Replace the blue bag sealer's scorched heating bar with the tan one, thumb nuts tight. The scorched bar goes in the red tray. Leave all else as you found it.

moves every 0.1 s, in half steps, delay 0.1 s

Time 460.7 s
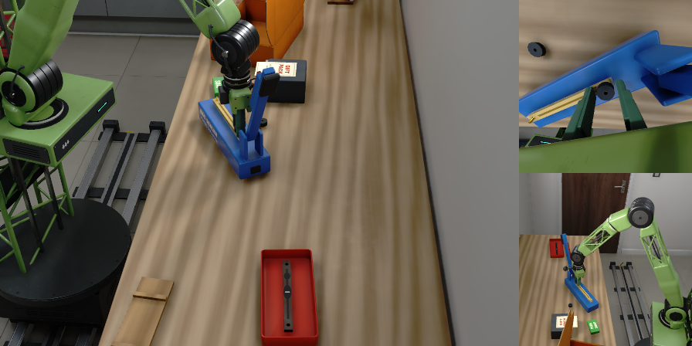C538 R484758611500600500528500404035e414609644

R500500500500420500500
R500500500500418500500
R500500500500418500500
R500500500500420500500
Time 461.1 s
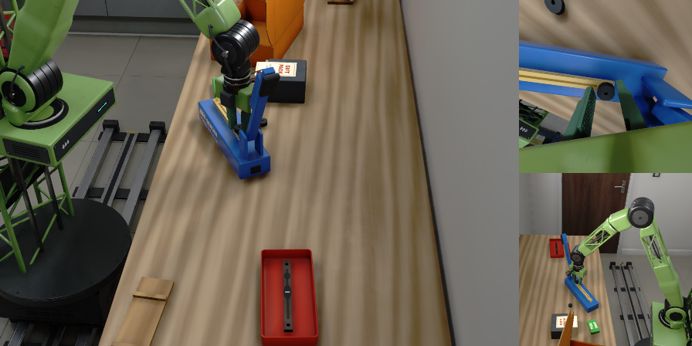C538 R484758611500600500578500438035e414609644

R500500500500420500500
R500500500500418500500
R500500500499424498500
R500500500499454498500
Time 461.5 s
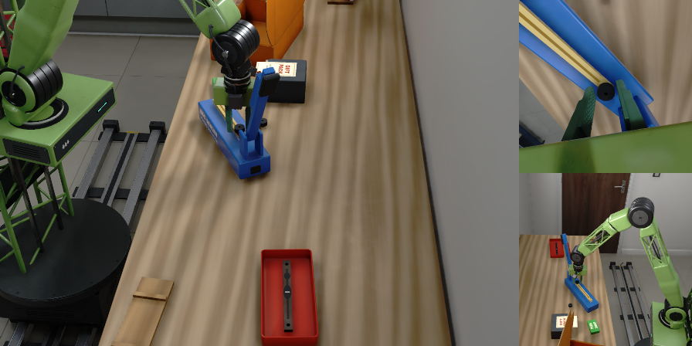C538 R484758611500600500600500495035e414609644

R500500500500484500500
hold
R500500500500500500481
hold
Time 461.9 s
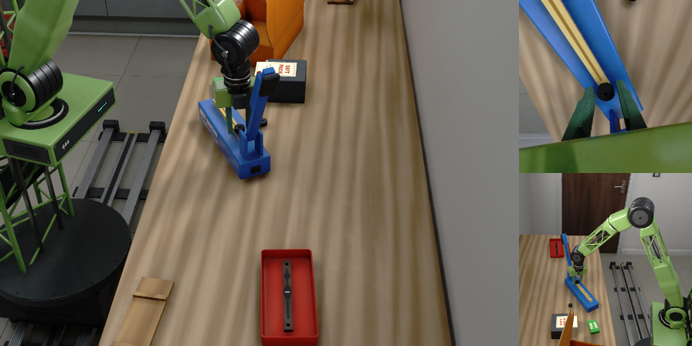C538 R484758611500600500599500516035e414609644

hold
hold
hold
hold
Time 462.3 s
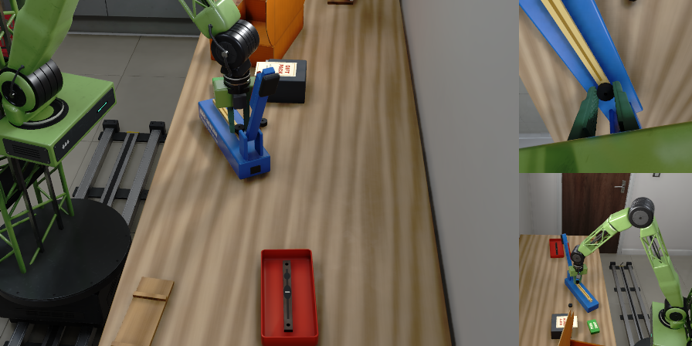C538 R484758611500600500599500516024e413609644

R500500500500506500500
R500498500500534500500
R500498500500566500500
R500498500500578500500
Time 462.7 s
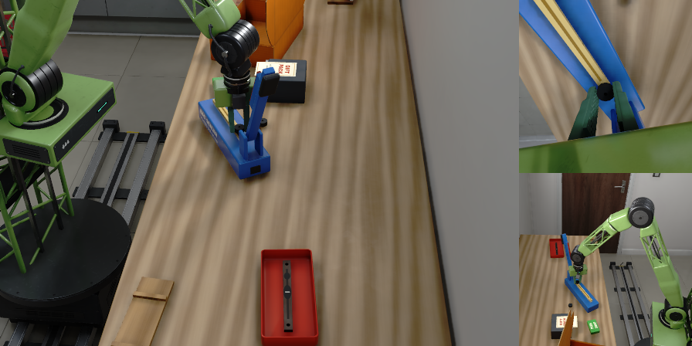C538 R484758611500600500600500505024e413609644

R500500500500580500500
R500500500500580500500
R500500500500580500500
R500498500500580500500
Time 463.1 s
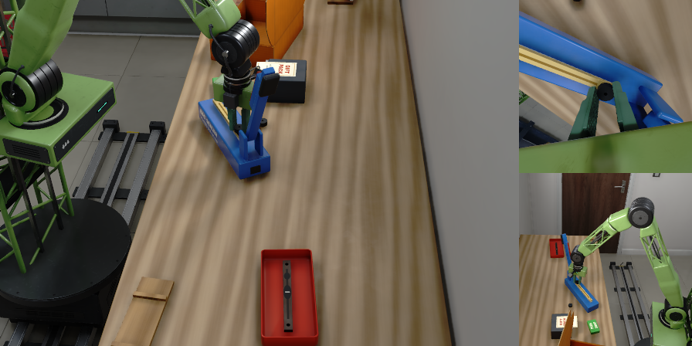C538 R484758611500600500585500448024e414609644

R500500500500580500500
R498500501500580500500
R498500501500580500500
R498500501502580499500
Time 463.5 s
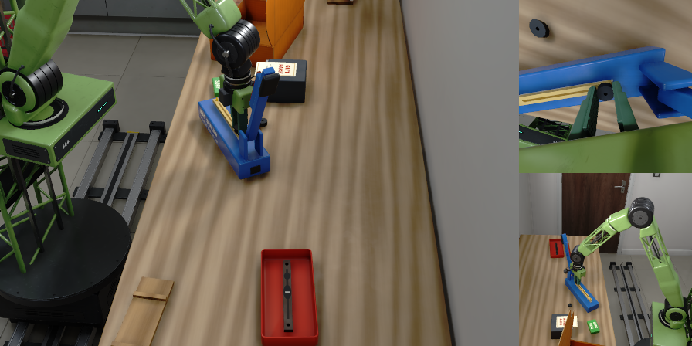C538 R484758611500600499540499408024e414609644

R498500501502580499500
R498502501502580499500
R498502501502580499500
R498502501502580499500
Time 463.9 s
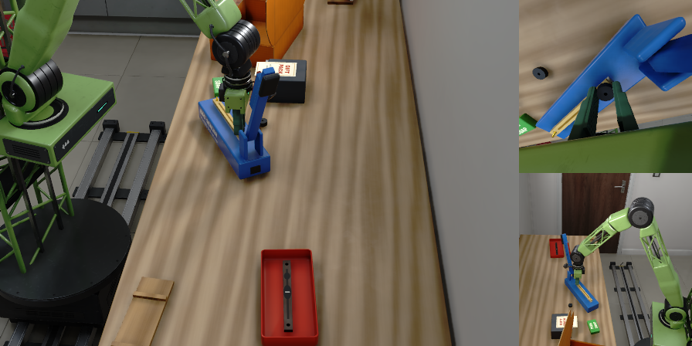C538 R484759611500600500480500402024e414610644

R498502501502580499500
R498504501502582499500
R500504503502582499500
R500504503502574499500
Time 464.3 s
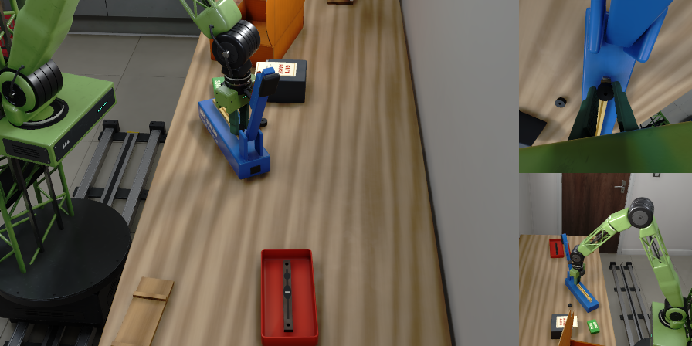C538 R484759611500600500427500432024e414610644

R500504503502562499500
R500504503502552499500
R500504503500542497500
R500504503500528497500
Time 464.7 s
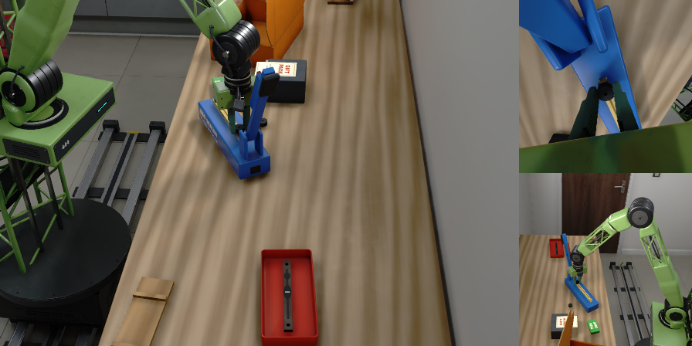C538 R484759611500600500405500470024e414610644

hold
hold
R500504503499504498500
R500504503499530498500
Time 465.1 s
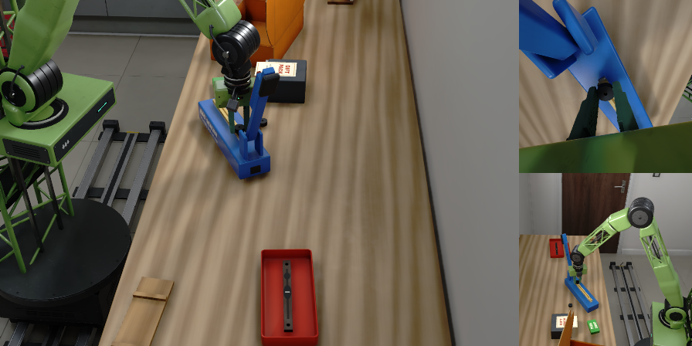C538 R484759611500600500401500487024e414610644

R500504503500556497500
R500504503500568497500
R501504502499568498500
R501504502499558498500
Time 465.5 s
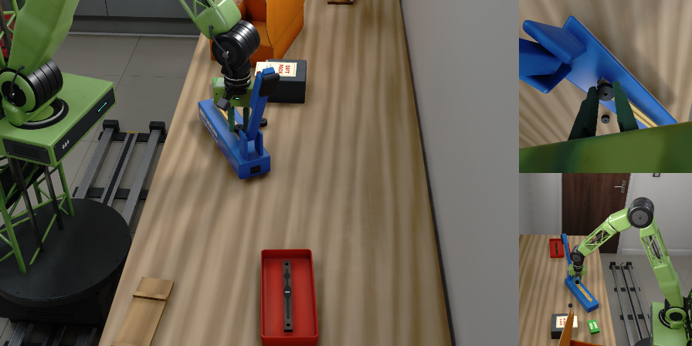C538 R484759611500600500402500522024e414610644

R501504502499546498500
R501504502499538498500
R501504502499530498500
R501504502499518498500
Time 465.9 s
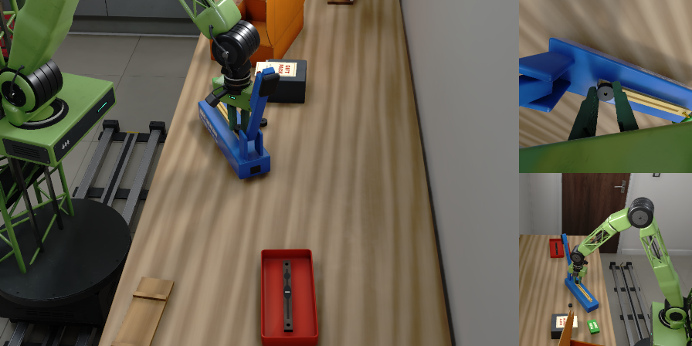C538 R484759611500600500417500555024e414610644

hold
hold
R501504502499532498500
R501504502499562498500
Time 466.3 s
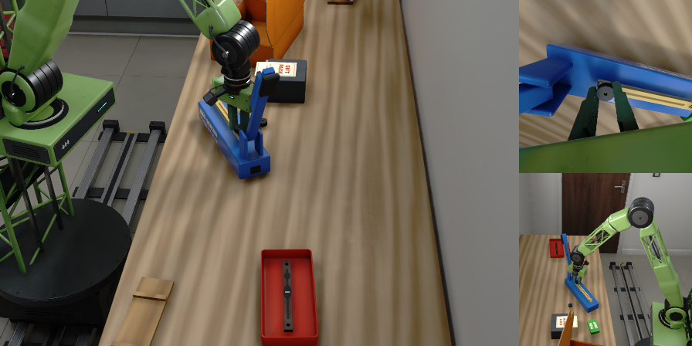C538 R484759611500600500421500562024e414610644

R501504502499562498500
R501504502499550498500
R501504502499542498500
R501504502499534498500
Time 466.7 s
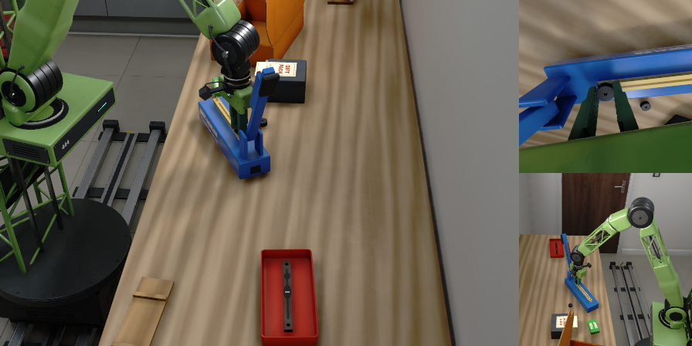C538 R484759611500600500452500588024e414610644

R501504502499520498500
hold
hold
R500502500
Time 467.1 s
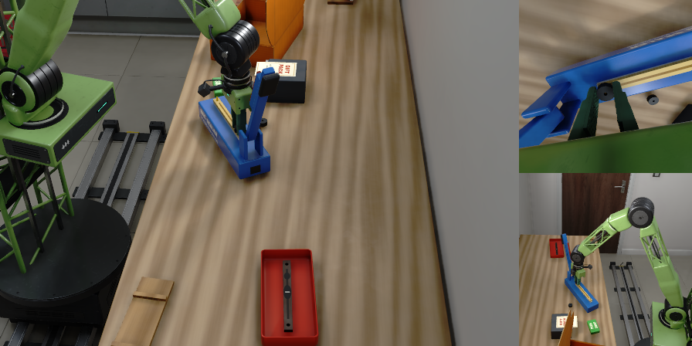C538 R484759611500600500465500594024e414610644

R500500500499504498511
hold
hold
hold
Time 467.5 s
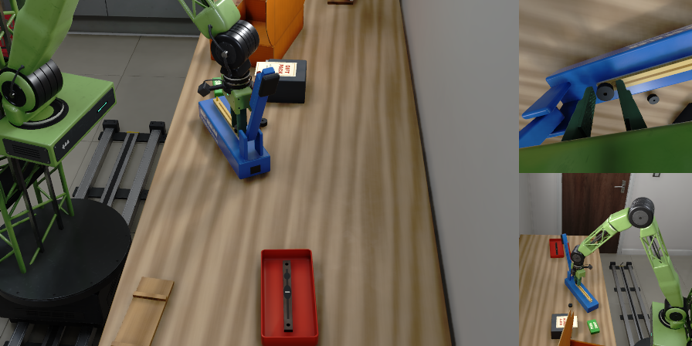C538 R484759611501600500466500594035e413609644

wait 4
R502502499
hold
hold
hold
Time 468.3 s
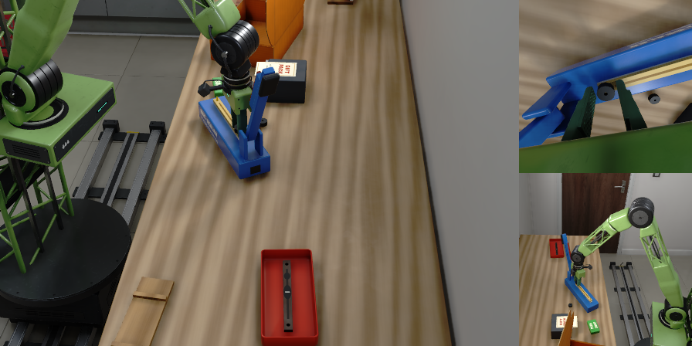C538 R484759611501600500466500594035e414610644

R500488500
R500476500501496502500
R498464501500482500500
R501462502500462500500
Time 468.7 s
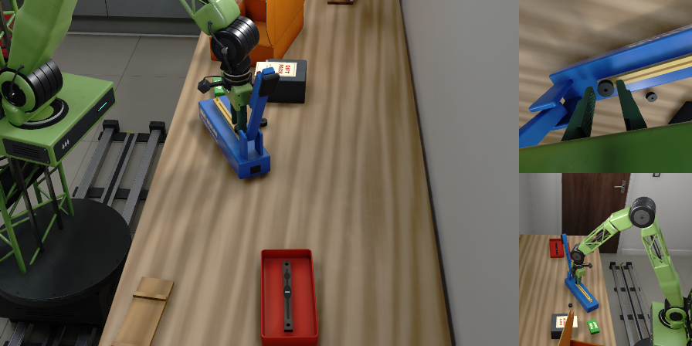C538 R484755611500600500464500593035e412609644

R504460509500444500500
R510466520500432500503
R514478534500426500500
R519490548500424500500
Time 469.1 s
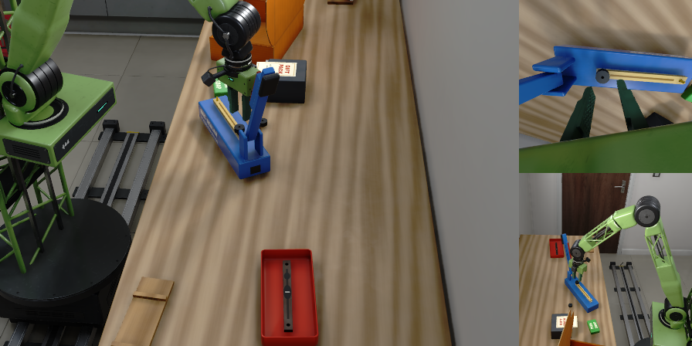C538 R486747614501600500427500568038e408606648

R523498553500424500500
R523498553500424500500
R524500551500424500500
R523502553500424500500
